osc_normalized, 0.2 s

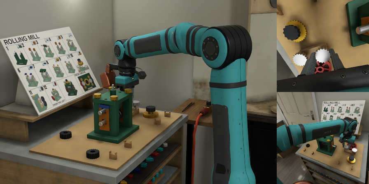R 548 -368 72, 0 0 -100, 19 98 0, 38. Camera -54 1172 576, 33 -91 -27, -94 -34 0

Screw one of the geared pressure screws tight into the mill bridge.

[-0.001, 0.010, 0.175, 0.003, 0.001, 0.063, 0.48]
